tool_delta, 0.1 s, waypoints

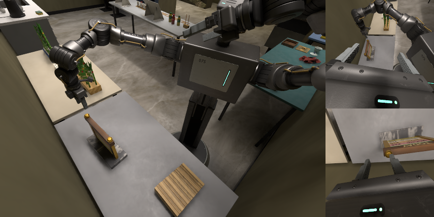R -411 636 590, 0 100 -1, 79 0 -61, 55. L 120 194 490, -70 57 44, 68 33 65, 110. Base. Camera 944, 4 74 67, 100 -6 0

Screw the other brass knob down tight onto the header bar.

R508479489500500476500 L500499501500500500500 B500500500
